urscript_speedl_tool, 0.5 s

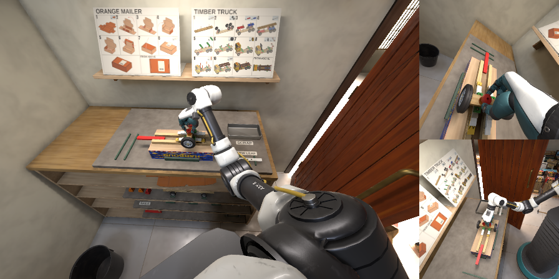R -101 497 542, 1 100 0, -95 1 32, 9, tips 15 29 124, 15 63 125, 7 44 64, -10 41 57, -21 40 52. Base. Head -33 46. Camera 689, 0 72 69, 100 0 0

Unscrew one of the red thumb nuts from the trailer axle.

speedl(in_tool([0.002, 0.000, -0.002, -0.01, -0.01, -0.77]), a=5)
rq_move(255)
set_thumb([0.001, -0.006, 0.002])
set_index([-0.002, 0.008, 0.004])
set_middle([0.000, 0.002, -0.001])
set_ring([-0.001, 0.002, -0.001])
set_little([-0.001, 0.003, -0.002])
set_base([0.000, 0.000, 0.000])
set_head([0.00, 0.00])
